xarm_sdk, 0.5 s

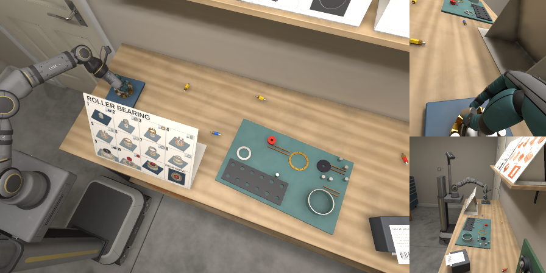R 597 -159 940, 39 -16 -91, -60 -79 -12, 3, tips 13 27 104, 13 49 106, 6 37 57. Base. Camera 170 -740 1871, 32 18 -93, 36 -93 -5
arm.set_servo_cartesian([596.8, -158.8, 940.0, -172.7, -23.9, -39.8])
arm.set_gripper_position(34)
arm.move_thumb(12.6, 27.3, 104.4)
arm.move_index(13.1, 49.3, 105.7)
arm.move_middle(5.6, 36.9, 57.2)
base.move(0.0, 0.0, 0.0)

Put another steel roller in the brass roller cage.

arm.set_servo_cartesian([597.4, -157.5, 949.6, -176.1, -16.6, -32.1])
arm.set_gripper_position(5)
arm.move_thumb(13.2, 34.2, 102.4)
arm.move_index(14.1, 41.2, 102.7)
arm.move_middle(5.6, 36.9, 54.6)
base.move(0.0, 0.2, 0.0)
